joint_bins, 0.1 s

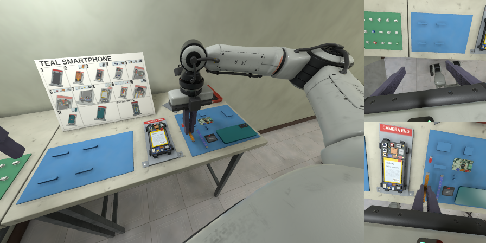R joints 104 51 -93 111 -79 94 -109, 419 -219 69, 0 0 -100, -18 -98 0, 9. L joints -34 136 55 100 128 -92 44, 418 249 208, 0 0 -100, 0 -100 0, 128. Torso joints 291. Head -28 42. Camera 143 -40 407, 65 -35 -67, -48 -88 0

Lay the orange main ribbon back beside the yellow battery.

126 116 129 119 128 127 131 17 128 128 128 128 128 128 128 255 128 128 128
